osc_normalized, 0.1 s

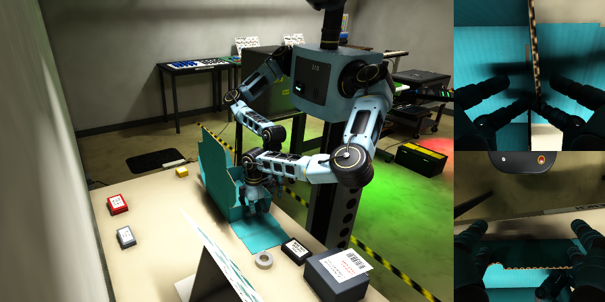R 286 42 56, 6 1 -100, -2 100 1, 101, tips 19 -58 131, 19 59 131, -19 59 131, -19 -59 131. L 395 122 24, 0 0 -100, -2 100 0, 41, tips 19 29 113, 19 -28 112, -19 -7 121, -19 7 121. Base. Camera 773 840 689, -33 -83 -46, -93 37 -1

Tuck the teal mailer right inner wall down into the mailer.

[0.000, 0.000, 0.000, 0.000, 0.000, 0.000, -0.80, 0.000, 0.000, 0.000, 0.000, 0.000, 0.000, 0.000, 0.000, 0.000, 0.000, 0.000, 0.000, 0.000, 0.000, 0.000, 0.000, 0.000, 0.000, 0.27, 0.000, 0.000, 0.000, 0.000, 0.000, 0.000, 0.000, 0.000, 0.000, 0.000, 0.000, 0.000, 0.000, 0.000, 0.000]
